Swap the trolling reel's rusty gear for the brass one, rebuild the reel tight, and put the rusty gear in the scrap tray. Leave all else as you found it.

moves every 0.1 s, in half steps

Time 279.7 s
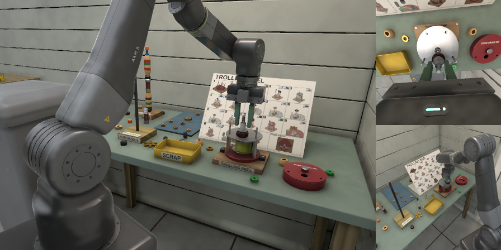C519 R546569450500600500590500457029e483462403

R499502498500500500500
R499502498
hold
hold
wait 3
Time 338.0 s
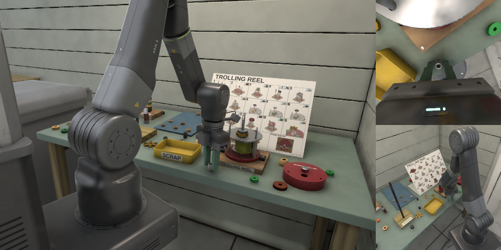C519 R520600436500600500557500418029e487457421

hold
hold
hold
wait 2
R500490500
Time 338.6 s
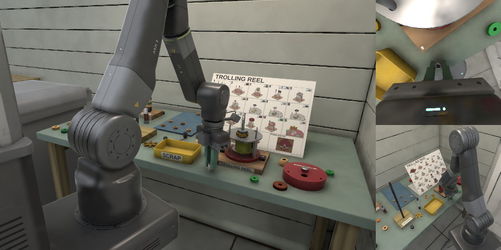C519 R520600436500600500557500418017e487457420

R500478500
R500468500
R500458500500496500500
R507444503500490500500
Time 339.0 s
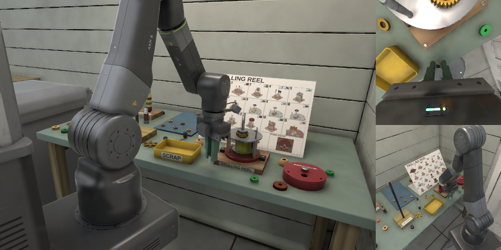C519 R520591437500600500559500419017e482453414

R513430505500486500500
R525420512498482501500
R537414519498478501500
R545416523500476500500
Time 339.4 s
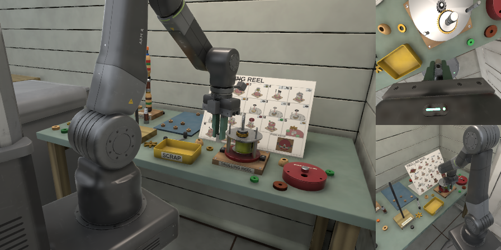C519 R527573440500600500570500429017e475449404

R548418525500478500500
R553420529500478500500
R556424530500476500500
R555438528499476498500
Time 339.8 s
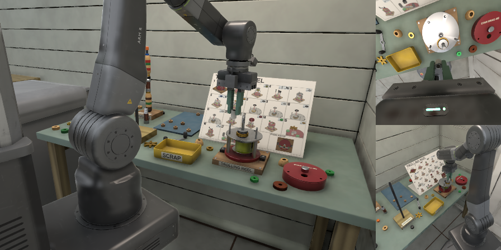C519 R538556446500600500582500442017e474448401

R550454527499476498500
R538484520500478500500
R525510512500480500500
R514526507500488500500
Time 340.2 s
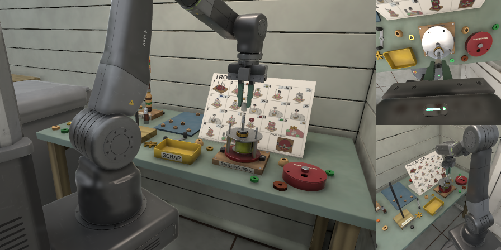C519 R546553450500600500590500456017e479450404

R504530502502494499500
R500526500
R499518498
hold
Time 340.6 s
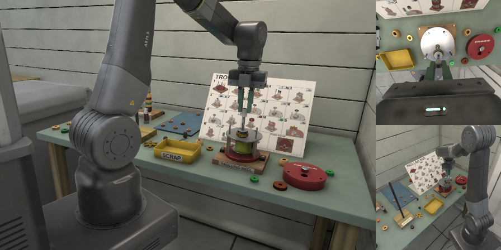C519 R546558450500600500590500457017e481451406

hold
R500502500
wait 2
R498508501
R497516499499500498500
